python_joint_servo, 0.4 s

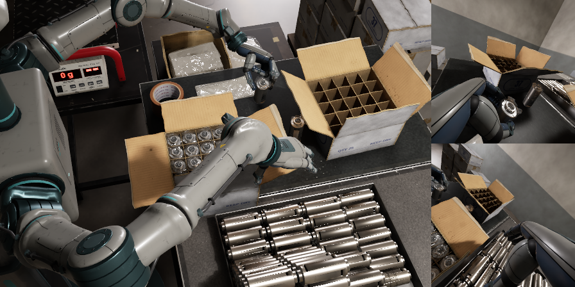R joints 147 44 38 108 85 53 -150, 576 -166 242, 0 0 -100, 98 17 0, 93, tips 15 -10 122, 21 103 119, 4 105 123, -13 105 119, -28 101 98. L joints 104 23 5 53 -135 69 109, 681 212 82, -15 -81 -56, -99 16 2, 32, tips 14 -21 122, 24 -67 123, 6 -68 123, -8 -29 64, -17 -31 56. Torso joints 776. Camera 279 -681 1147, 16 56 -81, 96 -28 0
right.servo_j([2.568, 0.772, 0.662, 1.882, 1.486, 0.928, -2.619])
right.gripper.move(0.093)
right.move_thumb(0.015, -0.010, 0.122)
right.move_index(0.021, 0.103, 0.119)
right.move_middle(0.004, 0.105, 0.123)
right.move_ring(-0.013, 0.105, 0.119)
right.move_little(-0.028, 0.101, 0.098)
left.servo_j([1.823, 0.410, 0.081, 0.918, -2.349, 1.212, 1.910])
left.gripper.move(0.032)
left.move_thumb(0.014, -0.021, 0.122)
left.move_index(0.024, -0.067, 0.123)
left.move_middle(0.006, -0.068, 0.123)
left.move_ring(-0.008, -0.029, 0.064)
left.move_little(-0.017, -0.031, 0.056)
torso.move(0.776)

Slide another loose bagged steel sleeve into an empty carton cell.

right.servo_j([2.569, 0.773, 0.661, 1.884, 1.484, 0.927, -2.618])
left.servo_j([1.776, 0.527, 0.170, 0.986, -2.194, 1.245, 1.845])
left.gripper.move(0.018)
left.move_thumb(0.017, -0.041, 0.116)
left.move_index(0.023, -0.055, 0.120)
left.move_middle(0.005, -0.056, 0.118)
left.move_ring(-0.008, -0.029, 0.063)
left.move_little(-0.016, -0.031, 0.057)
